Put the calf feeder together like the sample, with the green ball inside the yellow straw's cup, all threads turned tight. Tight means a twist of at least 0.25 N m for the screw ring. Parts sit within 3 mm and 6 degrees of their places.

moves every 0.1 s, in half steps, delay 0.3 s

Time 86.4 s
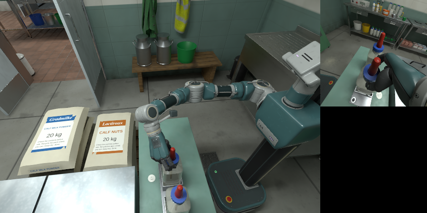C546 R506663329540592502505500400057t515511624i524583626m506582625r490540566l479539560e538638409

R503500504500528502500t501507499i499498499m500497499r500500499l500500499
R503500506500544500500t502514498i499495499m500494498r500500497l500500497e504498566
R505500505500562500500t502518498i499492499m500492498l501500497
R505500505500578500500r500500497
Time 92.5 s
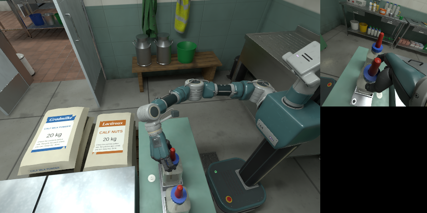C546 R506663329540592501503500400065t515507624i524587625m507586625r490540566l479539560e538637410

hold
R502500498t500505500i500495500m500495500
R502502498502502500500
R504502497502506500500t500505500i500495500m500495500
R504502499500508500500t500504500i500495500m500495500
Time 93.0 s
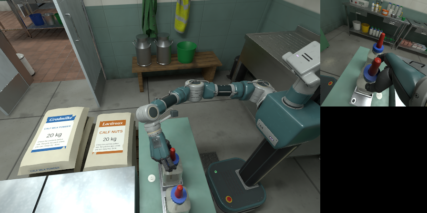C546 R506663329540592501504500400065t515507624i524587625m507586625r490540566l479539560e538637410

R504500501500508500500t500504500i500495500m500495500
R504500499500510500500t500499500i500495500m499500500e501496514
R504500499500518500500t501506500i500498500m500498500r500500499
R502500502500528500500t502518498i499494499m500493498r500500497l500500498
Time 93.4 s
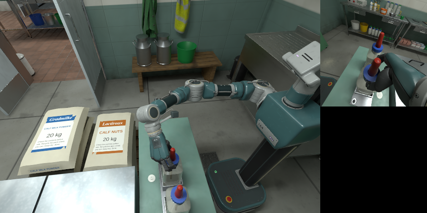C546 R506663329540591500500500400054t515512624i524580625m507581625r490540566l479539560e538637412

R503500504500544500500t503529494i499489498m500487496
R503500504500562502500t503529494i498486498m499486496r500500497l501500497
R505498505500576502500t502530493i498484497m499485496r500500497l501501497e517474588
R507498505500584502500e521450579
